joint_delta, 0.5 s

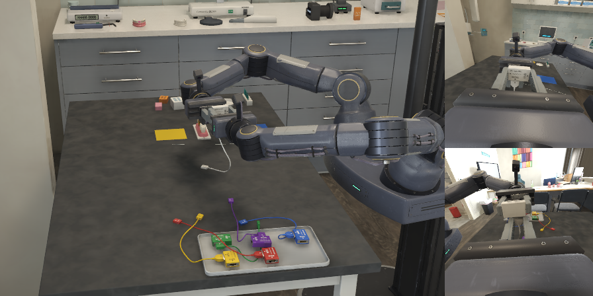R joints 40 67 65 75 14 60 -98, 570 -58 1001, 0 100 -2, 100 0 0, 18. L joints 26 62 55 79 31 50 -105, 563 -44 1028, 0 -100 0, -100 0 0, 45. Torso joints 439. Camera 1091 1427 1616, -31 -86 -41, -94 34 1

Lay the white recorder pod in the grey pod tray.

R501501500501500500499514 L500500499501499499501490
